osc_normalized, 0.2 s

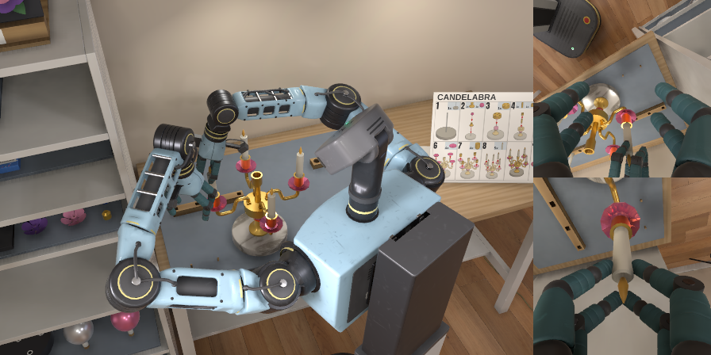R 511 96 301, 16 24 -96, -79 62 2, 14, tips 19 -15 131, 19 16 131, -19 6 128, -19 -6 127. L 383 221 359, 6 -9 -99, 81 58 0, 65, tips 18 40 131, 19 -41 131, -19 -40 131, -19 40 131. Base. Camera -432 656 1285, 57 -47 -68, -65 -76 -3

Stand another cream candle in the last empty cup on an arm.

[0.001, 0.000, -0.016, 0.000, 0.000, 0.000, 0.99, 0.000, 0.000, 0.000, 0.000, 0.000, 0.000, 0.000, 0.000, 0.000, 0.000, 0.000, 0.000, 0.000, 0.000, 0.000, 0.000, 0.000, 0.000, -0.17, 0.000, 0.000, 0.000, 0.000, 0.000, 0.000, 0.000, 0.000, 0.000, 0.000, 0.000, 0.000, 0.000, 0.000, 0.000]
